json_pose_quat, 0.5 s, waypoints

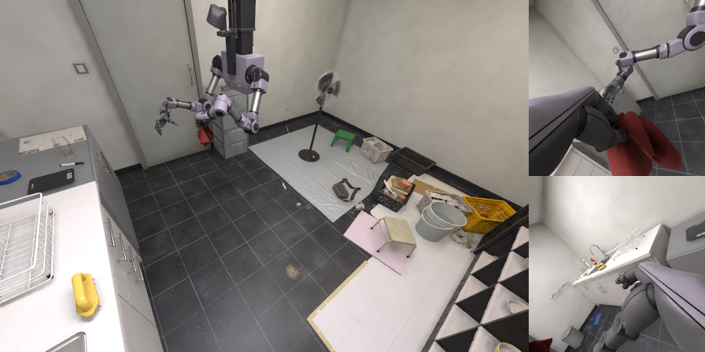R 639 -55 1056, -6 97 -25, 100 6 0, 96, tips 15 -12 123, 26 105 124, 5 106 125, -16 106 122, -40 102 103. L 516 180 1110, 9 -27 -96, -34 90 -29, 0, tips 16 -38 125, 21 -54 127, 5 -52 126, -11 -47 122, -28 -49 110. Base. Camera 1139 1248 1747, -58 -48 -66, -68 73 6
{"right": {"position": [0.639, -0.055, 1.056], "rotation": [0.447, -0.542, -0.576, -0.418], "gripper": 0.096, "thumb": [0.015, -0.012, 0.123], "index": [0.026, 0.105, 0.124], "middle": [0.005, 0.106, 0.125], "ring": [-0.016, 0.106, 0.122], "little": [-0.040, 0.102, 0.103]}, "left": {"position": [0.516, 0.180, 1.110], "rotation": [0.020, -0.175, 0.974, -0.145], "gripper": 0.000, "thumb": [0.016, -0.038, 0.125], "index": [0.021, -0.054, 0.127], "middle": [0.005, -0.052, 0.126], "ring": [-0.011, -0.047, 0.122], "little": [-0.028, -0.049, 0.110]}, "base": [0.000, 0.000, 0.000]}

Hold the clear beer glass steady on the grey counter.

{"right": {"position": [0.639, -0.056, 1.056]}, "left": {"thumb": [0.021, -0.076, 0.104], "index": [0.019, -0.029, 0.115], "middle": [0.005, -0.041, 0.120], "ring": [-0.010, -0.047, 0.122], "little": [-0.029, -0.049, 0.110]}, "base": [0.110, -0.089, -0.038]}
